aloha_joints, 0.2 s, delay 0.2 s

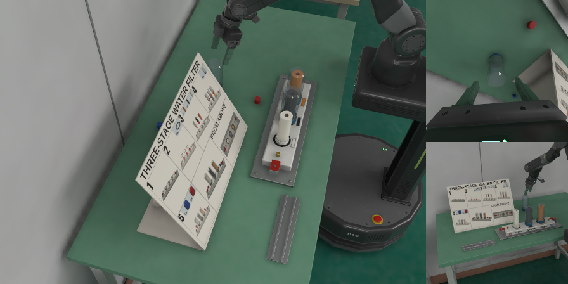R joints -20 44 75 8 45 -27, 645 167 169, 21 19 -96, -66 75 0, 80. Torso joints 509. Base. Camera 303 1333 1248, 19 -58 -79, -96 -29 -1
[-0.346, 0.770, 1.316, 0.148, 0.794, -0.465, 0.73, 0.509, 0.000, 0.000, 0.000]

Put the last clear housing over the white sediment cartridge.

[-0.392, 0.951, 1.101, 0.008, 1.074, -0.334, 0.73, 0.509, 0.000, 0.000, 0.000]
